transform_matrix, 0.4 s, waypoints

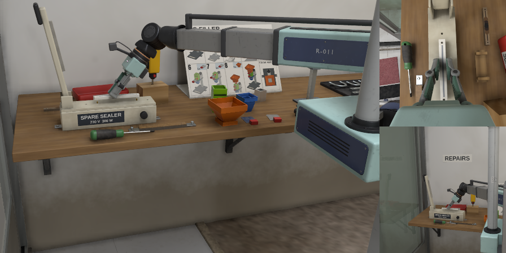R 624 609 867, 0 62 -79, 100 0 0, 15. Base. Camera -733 817 1296, 88 -31 -37, -32 -95 3
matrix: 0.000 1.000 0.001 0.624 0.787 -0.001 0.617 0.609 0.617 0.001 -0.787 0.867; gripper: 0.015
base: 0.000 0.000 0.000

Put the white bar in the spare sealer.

matrix: 0.005 1.000 0.006 0.624 0.781 -0.007 0.625 0.608 0.625 0.002 -0.781 0.858; gripper: 0.012
